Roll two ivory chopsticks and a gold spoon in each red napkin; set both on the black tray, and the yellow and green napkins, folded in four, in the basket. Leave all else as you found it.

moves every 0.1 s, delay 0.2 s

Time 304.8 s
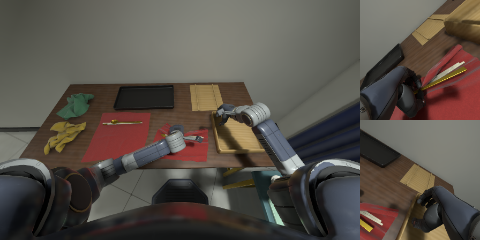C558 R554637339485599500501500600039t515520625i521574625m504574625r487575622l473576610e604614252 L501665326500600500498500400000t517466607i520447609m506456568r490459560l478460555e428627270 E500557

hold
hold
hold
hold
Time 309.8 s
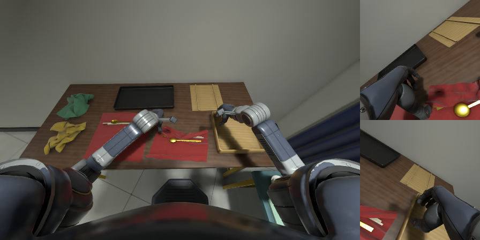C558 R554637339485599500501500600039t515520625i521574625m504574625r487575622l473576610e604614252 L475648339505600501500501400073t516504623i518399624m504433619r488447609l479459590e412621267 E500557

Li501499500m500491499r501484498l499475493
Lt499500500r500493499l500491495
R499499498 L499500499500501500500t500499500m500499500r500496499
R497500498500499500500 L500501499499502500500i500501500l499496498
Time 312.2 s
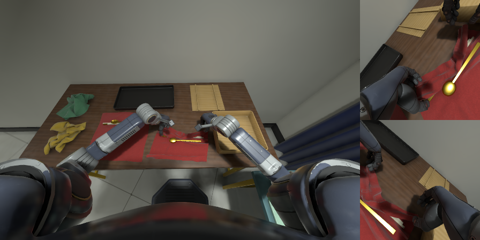C558 R535653336495600501484499599032t515523624i521570625m504570625r487571622l473573610e597619255 L478661336495597476462475411052t515486625i521420626m504420625r487420622l472418609e410615276 E500557

R498508499 L500506499t500501500i500501500m500501500
R498505499500499500500 L499504499t500501500
R499502499 L499502499m500499500
hold
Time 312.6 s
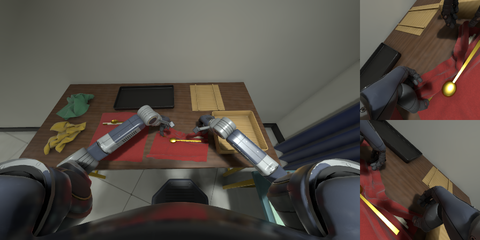C558 R534658336496600500482499598032t515523624i521570625m504570625r487571622l473573610e597619255 L478664336495597476462476411048t515485625i521422626m504422625r487420622l472418609e410615275 E500557

hold
L499502500499499500500i500499500
L498502501499498500500i500498500
R500500499 L497502503500497501500m500498501
L496502504500495501500i500497500m500497501
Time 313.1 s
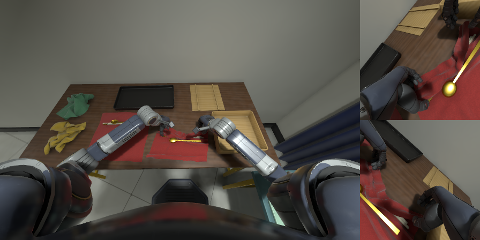C558 R533658336495600500482499598032t515523624i521570625m504570625r487571622l473573610e596619255 L478664336496597476462476411048t515486625i521422626m504422625r487420622l472418609e410616275 E500557

L495502506500493500500
L494502508500493500500i500497500
L493502509500492500500i500497500m499496501
L493502508500492500500
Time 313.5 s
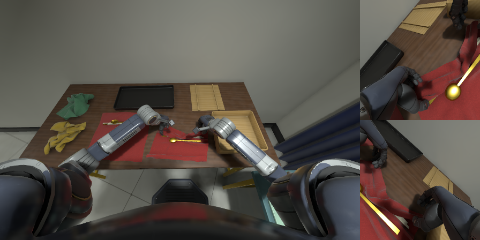C558 R533658336495600500482499598032t515523624i521570625m504570625r487571622l473573610e596619255 L477665339497597476468477408049t515486625i521422625m504422625r487420622l472418609e410616275 E500557

L494502508501492500500
L495502508501492501500m500495501
L496502506500493501500
L496502505500495500500
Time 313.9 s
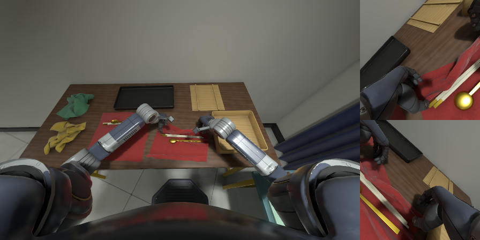C558 R533658336495600500482499598032t515523624i521570625m504570625r487571622l473573610e596619255 L475665343500597478479478405049t515486625i521421625m504422625r487420622l472418609e411617275 E500557

L496502504500496500500i499498500
L497502503499497500500m499495501
L498502501499498500500
hold
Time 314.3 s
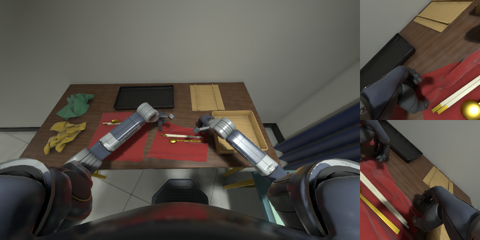C558 R533658336495600500482499598032t515523624i521570625m504570625r487571622l473573610e596619255 L473665345502598479486479403050t515486625i521420625m504421625r487420622l472418609e412617276 E500557

hold
Li500499500
hold
Li501500501
hold
Lm500495502
R500501500500503500500 L500503498500500500500
R500504501500507500500t500499500i500501500m500501500r500501500l500501500 L500503498501500500500
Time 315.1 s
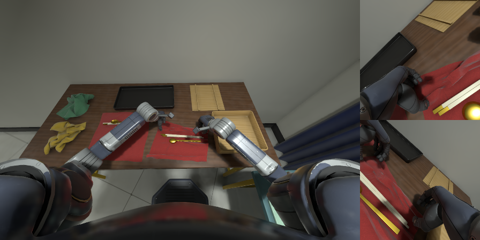C558 R533658336495600500482499598032t515523624i521570625m504570625r487571622l473573610e596619255 L473665346502598479488479403050t515486625i521420626m504420625r487420622l472418609e412617276 E500557

R500507501500510500500 L500504497503500500500
R500509502501512499500t500498500i500501500m500501500r500502500l500502500 L499504497504500500500i500500499m500496501
R500510501501511499500i500501500r500501500 L499505497505500499500e498504489
R499510500500508500500 L499505497506500499500
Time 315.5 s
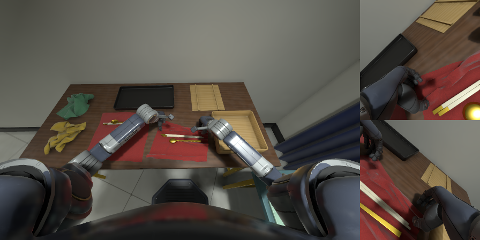C558 R534660337495600501493499600034t515523624i521571625m504571625r487572622l473574610e593622254 L473665346503599483488483402050t515486625i521421626m504420625r487420622l472418609e412618274 E500557

R500508500 L499505497506500499500
R500507500500502500500 L500505497506500499500
R500507500 L500505497506500499500m500495502
R500506500 L500505497505500499500
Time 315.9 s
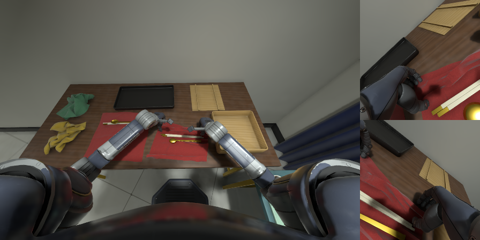C558 R534664337496600501503499600036t515521624i521572626m504572625r487572622l473575610e588625253 L473666346504600493488494401050t515486625i521421625m504421625r487420622l472418609e412620268 E500557

R500505499 L500504498503500500500
R500503499 L500504498501500500500
hold
Rt501500501 L500504499
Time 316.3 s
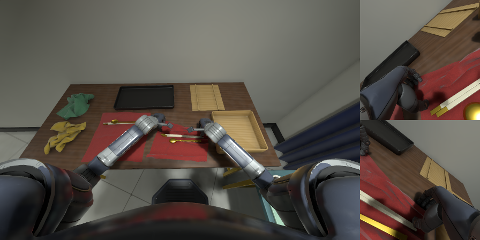C558 R534666338496600502504499600035t514522624i521572626m504572625r487572622l473575610e588625252 L473666346505600501487501401050t515485625i521421625m504420626r487420622l472418609e412622263 E500557

Rm500501500
Lm500497501
Rt501500500i500499500r500497500l500497500 Lt500498499i500503500m500501500r500503500l500502500
Rt501505499i500497499m500498500r500494500l500493500 Lt500496499i500502500r500506500l500505500
Rt501509498i500495499m500497499 Lt500491499i500504500m500503499l500505500
Rt501511498i500495499 L500504498t501490499i500504500m500504500
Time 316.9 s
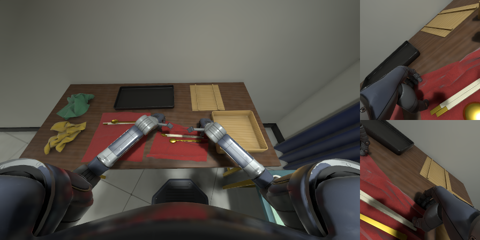C558 R534666338496600501504499600035t515522624i521572626m504572625r487572622l473574610e588625253 L473666346505600501487501401049t515485624i521421625m504420626r487421622l472419609e412622263 E500557

Rm500498500 Lt501491499m500504500r500502500l500502500
Ri500498500r500499500 L500503499500500500500i500503500m500504500r500502500l500503500
Rt500499501i500500501r500498500l500498500 Lt500498500r500503500l500504500
Rt500495502i500502501r500498500 Lt499501501r500503500
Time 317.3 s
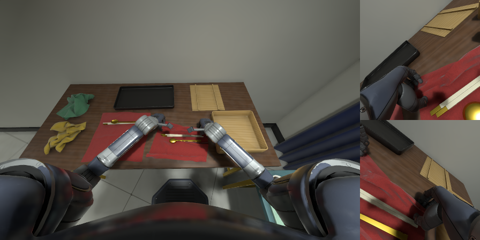C558 R534667337496600501504499600022t516532622i521566624m504570624r487567622l473568610e588625252 L473666346505600501487501401036t516476623i521426625m504423625r487426622l472424609e412622262 E500557

Rt500497501i500501500m500499501r500498500l500498500
R500502498t500501500i500498499m500497500r500498500l500498500 L500503498t500503501
Rt499500500i500498500r500498500 L499503498t500505501i500499500m500500501r500497500l500497500
Rt500499500m500498500 Lt499507501i500498500r500496500l500496500
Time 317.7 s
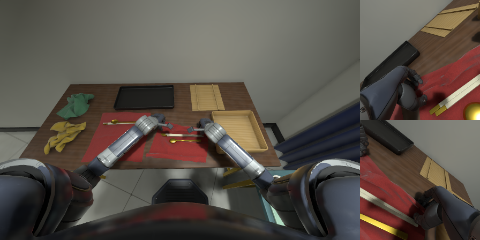C558 R534666337496600502504498600022t516532623i521567625m504569625r487565622l473566610e588625252 L473666345505600501487502401032t516474623i521428625m504426624r487429622l472428609e412622262 E500557

Rt500498501r500499500l500499500 Lt499507501r500496500l500496500
Rt500500501i500499500r500499500 Lt499503501i500502500m500503500r500501500l500501500
R500502498t500504499i500497499m500498500 L500503498t500498500i500502500m499500500r500505500l500505500
Rt500505499i500496499m500497500r500499500l500499500 Lt500494499i500503500m500501500
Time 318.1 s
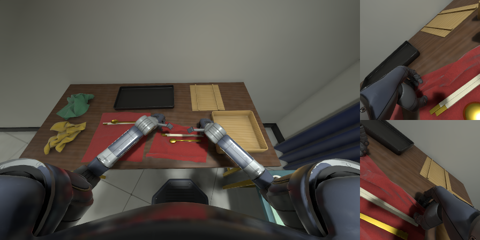C558 R534666337496600502504498600019t516532623i521565625m504567624r487562622l473565610e588625252 L473666345505600501487502401035t515476624i521426625m504426625r487426622l472424609e412622262 E500557

Rt500503499r500499500l500498500 L500503498t501492499i500504500m500501500
Ri500499500r500499500
R500502498t500498501i500501501r500499500 Lt500495499i500503499m500502500r500502500l501502500
Rt500497502r500499500 Lt500499500m500502500r500503500l501503500
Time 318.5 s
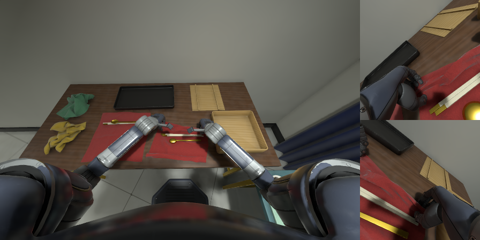C558 R534667337496600502504498600012t516536622i521561624m504565624r487561622l473563610e588625252 L473666345505600501487501401028t516472623i521430625m504427624r487431622l472429609e412622262 E500557

Rt499496501r500499500 Lt499501501
Rt500498501i500499500m500499501r500498500l499498500 Li500500501
Rt499500500i500498499m500498500 Lt500498500i500501501m500502501
R500502498t500501500 Lt500497499i500502500r500501500l500501500
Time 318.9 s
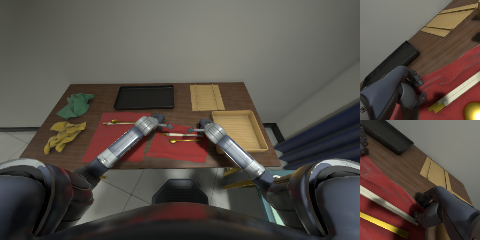C558 R534666337496600502504498600013t516536623i521562625m504564624r487560622l473562610e588625252 L473666345505600501487502401022t516468623i521433624m504429624r487434622l473432609e412622261 E500557

Rt500502500i500498500m500498500 L500503498i500503499m500503500r500502500l500502500
R500502498t500504499i500498500m500498500 Lt500496499i500503499
Ri500498500r500499500
Rt500504499i500498499m500498500l500499500 L500502498m500501501r500501500l500501500
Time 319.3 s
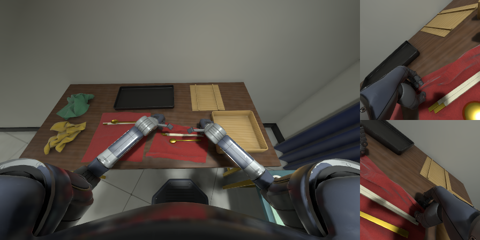C558 R534666337496600502504498600009t516537623i521560624m504562624r487558622l472560609e588625252 L473667345505600501487502401016t516465622i521435624m504432624r488435622l473433609e412623261 E500557

Rr500499500 Li500501500
Ri500499500r500499500l500499500 Lt500499500m500501501r500501500l500501500
Rl500499500 L500502497i500501500r500501500l500501500
Rt500499500r500499500 Lt500499500i500501500m500501501r500501500l500501500
Rl500499500 Lt500499500r500501500l500501500
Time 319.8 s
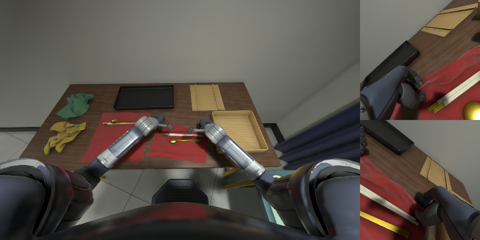C558 R534667337496600502504498600003t516541622i521557624m504561624r487557622l472559609e588625251 L473667345505600501487502401012t516463622i521437624m504434624r488437622l473434609e412623261 E500557

Rt500497501i500501500 L500502498t500499500i500501500l500501500
Rt500497502 Lt500499500i500501500m500500501r500501500l500501500
Rt500497501i500501501 Lt500499500i500501500m500501501r500501500l500501500
Rt500497501 Lt500499500i500501500r500501500l500501500
Rm500500501r500499500l500499500 Lt500499500i500501500r500501500l500501500
Rt500497501i500501500 Lt500498500i500502500r500501500l500501500
Rt500501499i500499499m500499500 Lm500500501r500501500l500501500
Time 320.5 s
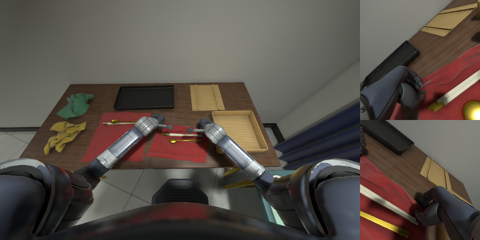C558 R534667337496600502504498600006t516539623i521558625m504560624r487556622l472558609e588625251 L473667344505600501487502401008t516461622i521439624m504437624r488439622l472437609e412623261 E500557

Rt500505499i500497499m500498500 Lm500501501r500501500l500501500
Lt500499500i500501500r500502500l500502500
Lt500498500i500501500
Rt500502499i500498500m500498500r500499500l500499500 Li500502500m500501501
Rt500502499 Lr500501500l500501500
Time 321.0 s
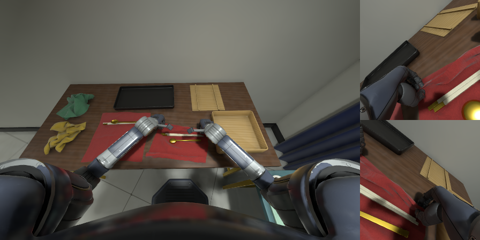C558 R534667337496600502504498600000t516542622i521556624m504559624r487555622l472557609e588625251 L473667344505600501487502401004t516459622i521441624m504439624r488441622l472439609e412623261 E500557

Rr500499500 Lt500498500r500502500l500501500
Rt500503499i500497499r500499500l500499500 Lt500498499i500502499m500501500l500502500
Lt500497499
Lr500501500
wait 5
R500501498 L500501498
R500499498 L500500498
R500498498 L500498498
R500496498 L500496497
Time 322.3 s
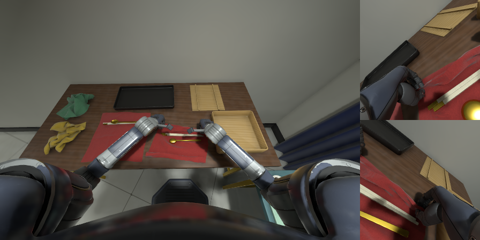C558 R534667336496600502504498600000t515542622i521556624m505557624r487554622l472556609e588625251 L473667344505600501487502401001t516457622i521442624m504441623r488444622l472442609e412623261 E500557

R501495498 L500495498
R501495498 L500496498
L500497499
R500498499 L500498499
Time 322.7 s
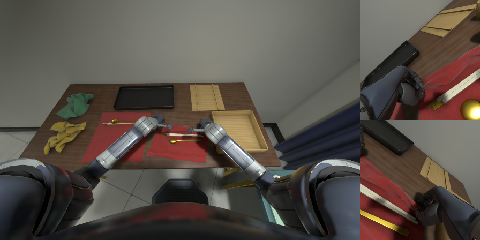C558 R534665336496600501504499600000t515542622i521556624m505557624r487554622l472556609e589625251 L473665343505600501487501401001t516457622i521442624m504440624r488444622l472442609e412623260 E500557

L500498499
Rm500499500
R499499501 L499498501
R499498503e500499506 L499498502500499500500
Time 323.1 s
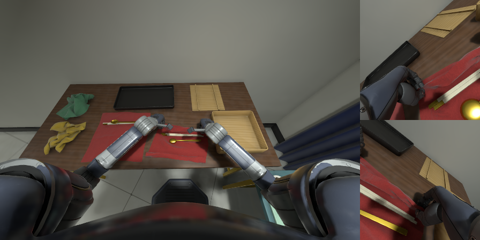C558 R534664336496600501504499600000t515542622i521556624m505557624r487554622l472556609e589625251 L473665343505600500487501401001t516457622i521442624m504440624r488444622l472442609e412622261 E500557

R498499505r500499500 L498499504
R498499508 L497500505500498500500
R497499510 L496499507
R497499511 L496499508500498500500
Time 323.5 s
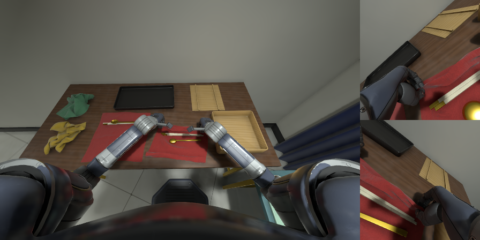C558 R533664337496600501504499600000t515542622i521556624m505556624r487554622l472556609e588625253 L472664345505600500488501401001t516457622i521442624m504440624r488444622l472442609e412622262 E500557

R497499512 L496499509500498500500
R497499512 L495499508500498500500
R497499511 L496499507501498500500
R497500509 L497499506501498500500
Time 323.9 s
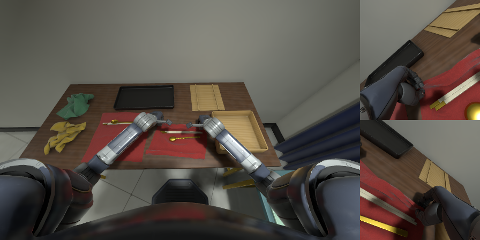C558 R532664342496600501504499600000t515542622i521556624m505556624r487553622l472556609e586625257 L471664348505600500491501400001t516457622i521442624m504440624r488444622l472442609e412622264 E500557

R498499506 L498500505
R499499504 L498500503500499500500
hold
hold
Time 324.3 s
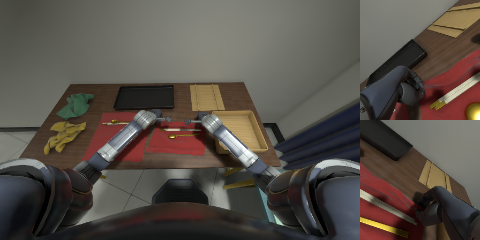C558 R531664347496600501504499600000t515542622i521556624m505556624r487553622l472556609e585625262 L469664351505600501494501400001t516457622i521442624m504440624r488444622l472442609e413621266 E500557

hold
L500499499
hold
R500499498 L500498498
R500498497 L499496497
R501496496 L499494494e496498499
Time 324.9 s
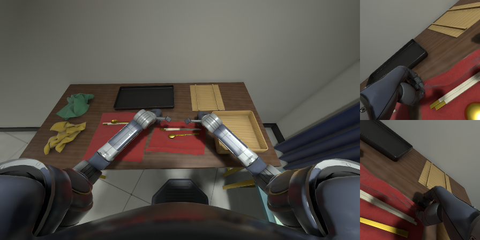C558 R531664347496600501504499600000t515542622i521556624m505556624r487553622l472556609e585625262 L469664352505600501494501400001t516457622i521442624m504440624r488444622l472442609e413621266 E500557

R501495495 L499492491
R500494493 L498490490
R500494492 L498490490
R501495492 L499492489
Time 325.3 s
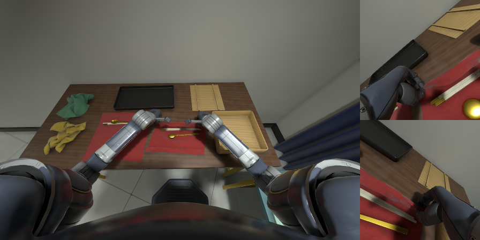C558 R531662346496600501504499600000t515542622i521556624m505556624r487553622l472556609e585625261 L469661349505600501495501400001t516457622i521442624m504440624r488444622l472442609e411621265 E500557

R501495492501499500500 L499493489501500500500
R501495492 L499493489502499500500
R500495490502500500500 L500494488502499500500
R500495490503500500500 L500494487502499500500
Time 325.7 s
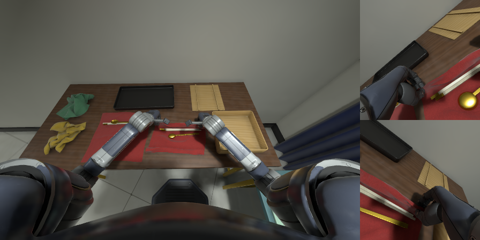C558 R531660343496600502503498600000t515542622i521556624m505556624r487553622l472556609e585625259 L468658345505600502495502400001t516457622i521442624m504440624r488444622l472442609e411622261 E500557

R501496490504500500500 L499494486503499500500
R500497489503499500500 L499496486503499500500
R500497489 L500497487502499500500
R500498489501500500500 L500498487501499500500
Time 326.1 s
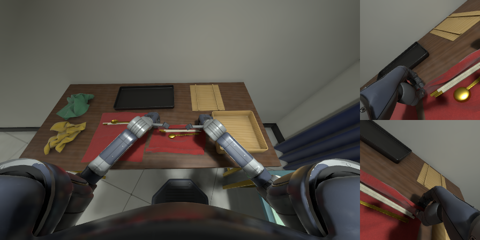C558 R531658339496600507503493600000t515542622i521556624m505556624r487553622l472556609e586626254 L467655340505600506497507400001t516457622i521442624m504440624r488444622l472442609e411623255 E500557

R500500489 L500501486
R500502489 L499503485
R500502489 L499504485
R501502489 L499505485
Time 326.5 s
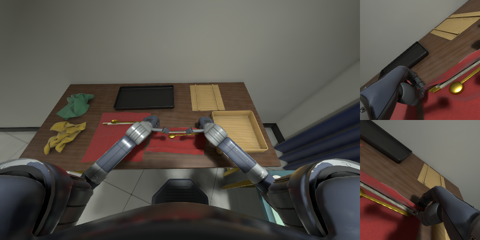C558 R531658335496600508503492600000t515542622i521556624m505556624r487553622l472556609e588625250 L467655334505600508498508400001t516457622i521442624m504440624r488444622l472442609e410623250 E500557

R501503489 L500505486
R500504489501500499500 L500506488501500500500
R500504490503499499500 L500506489504500500500
R500504490506499500500 L500507489507499500500
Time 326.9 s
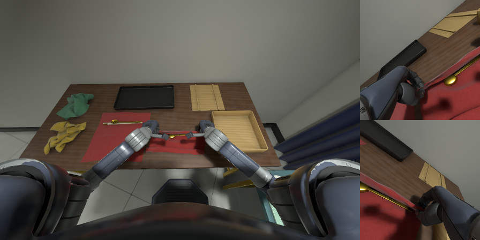C558 R531659330496600509503492600000t515542622i521556624m505556624r487553622l472556609e591623248 L467658329505600508498508400001t516457622i521442624m504440624r488444622l472442609e406621246 E500557

R500505490509499500500 L500507489509499500500e486489492
R500505491509499500500e516489497 L500506490509499500500e485488498
R500503494508499500500e514490502 L500505493507499500500e489491499
R500502496505499500500e509493502 L500503496504499499500e495495499
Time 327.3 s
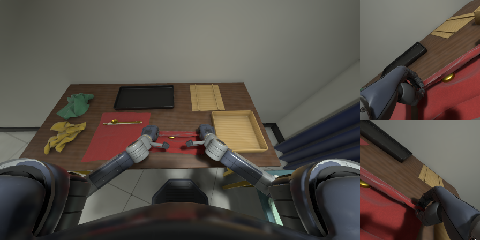C558 R531662327496598519501481598000t515542622i521556624m505556624r487553622l472556609e597620245 L467661325505598519499519402001t516457622i521442624m504440624r488444622l472442609e402617242 E500557

R500501498e504497501 L500502498502500500500
hold
L500500499500500500500
L500499499
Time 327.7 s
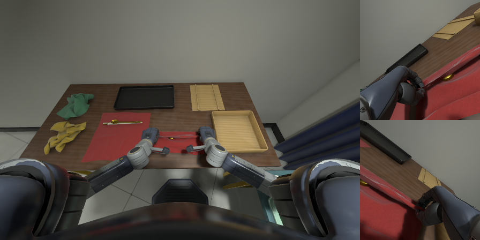C558 R531662326496597525500475597000t515542622i521556624m505556624r487553622l472556609e601617246 L467662324505597525499525403001t516457622i521442624m504440624r488444622l472442609e399615241 E500557

R500500498501500500500 L500500498
R500501497 L500501497501500500500e496497503
R500503495502500500500 L500503496502500500500e494495504
R500503493503500500500e505496501 L500504494503500500500e495495502
R500503493503500500500e507494504 L500505493503500500500e493494507
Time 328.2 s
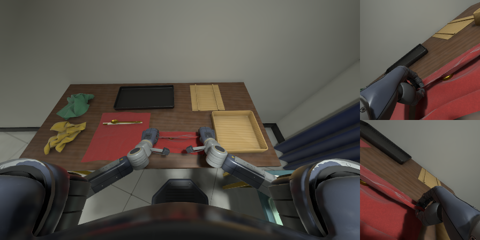C558 R531663325496597526500474597000t515542622i521556624m505556624r487553622l472556609e601617246 L467662323505597526500526403001t516457622i521442624m504440624r488444622l472442609e398614242 E500557

R500503494502500500500e506495506 L500504495502500500500e489490519
R500502496e504496505 L500502497502500500500e490490521
R500501498501500500500 L500500499501500500500
hold
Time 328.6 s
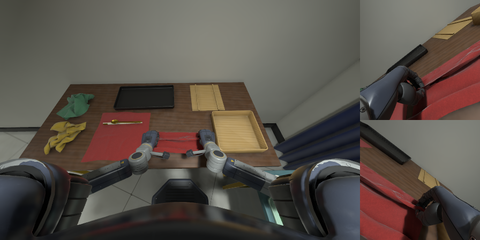C558 R531664323496596529500471596000t515542622i521556624m505556624r487553622l472556609e603615247 L467664321505596529500529404001t516457622i521442624m504440624r488444622l472442609e394611246 E500557

hold
hold
R500499498 Le498498504
R500499498t500502499 L500500498e497496509
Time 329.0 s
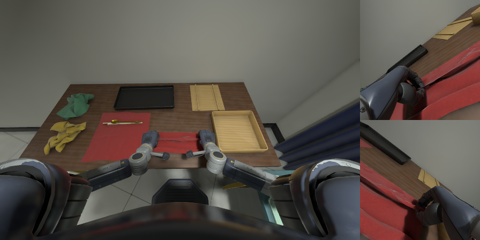C558 R531664323496595530500470595000t515542622i521556624m505556624r487553622l472556609e604614247 L467664321505595530500530404001t516457622i521442624m504440624r488444622l472442609e393609249 E500557

R500499498t500499501i499500500m500502501r500503500l500502500 L500500497t499502501i500500501m500499501r500498500l500498500e495493515
R500499497t500493502i500504501m500504501r500507500l500506500 L500499496t499509502i500496501m500497501r500494500l500494500e494490519
R500499497t500485502i500511501m499510501r500510500l500508500 Lt499517502i500490501m500491501r500488500l501490500e495490521
R501499497i500511501r500509500l499511500 L500499497t499515502i500490501l500491500e496491519
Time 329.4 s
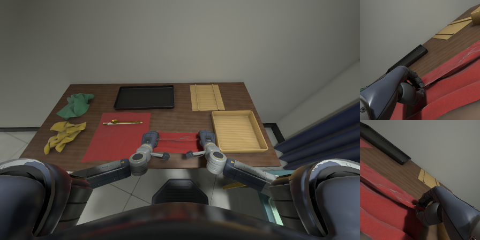C558 R531664322496595530500470595000t515541623i521556624m505558625r487555622l473557609e604614247 L467664320505595530500530404002t516458623i521442624m504440625r488443622l472440609e392608252 E500557

Rt500491501i500507500m500506500r500508500l500508500 L500499498r500493500l500493500e498495512
Rl500505500 Lt500504500
hold
R499500499
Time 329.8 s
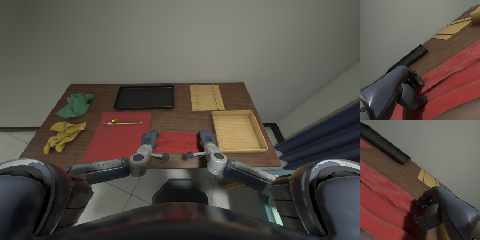C558 R531664322496595530500470595025t515527624i521567625m504567625r487566622l472568609e604614247 L467664320505595530500530404028t515474625i521431626m504431625r488431622l472430609e390604259 E500557

R499499499i500501500m500501500r500501500l500501500 L500499499
R500496499 L500496499
R500493498499500500500t500498500i500502500m500502500r500502500l500502500 L500493498499500500500t500501500i500499500m500499500r500499500l500499500
R499489497498500500500i500501500 L500489497
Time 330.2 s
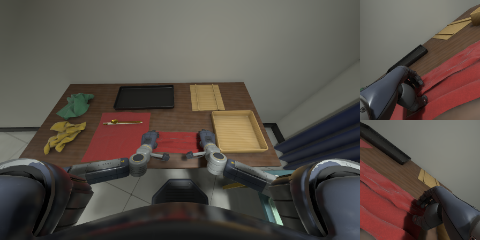C558 R531663322496595530500470595027t515526625i521568625m504568625r487568622l473570610e604614247 L467664320505595530500530404029t515475624i521431626m504431625r488430622l472429609e390604260 E500557

R499486497498500500500i500501500r500502500l500502500 L500486497498500500500
R499487496497500500500i500501500m500501500 L500488496497500500500
R498491495497500500500 L500491496497500500500
R497495493496500500500 L499495495495501500500
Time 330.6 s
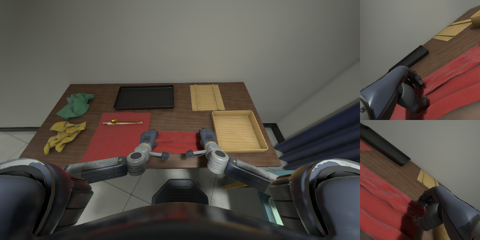C558 R531659321496596527500473596030t515524625i521569625m504569625r487570622l473572610e605614247 L467659319505596527500527404031t515476624i521430626m504430625r488430622l472428609e389602260 E500557

R495498491494501501500 L499498494494501500500
R493499488491502501500 L499499493492501500500
R491499485490502500500 L499499492490502501500
R490499483490502500500 L499499492490503501500
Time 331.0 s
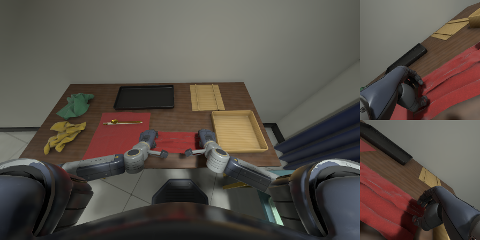C558 R529657317496598519502481598031t515524625i521570625m504570625r487571622l473572609e604615248 L467657316506598519499519402031t515476624i521430626m504430625r488430622l472428609e388600261 E500557

R492500484491502501500 L499499492491502500500
R494500488492502501500 L499499493492501500500
R496499492495501500500 L500499495495501500500
R498500495497500500500 L500499498498501500500
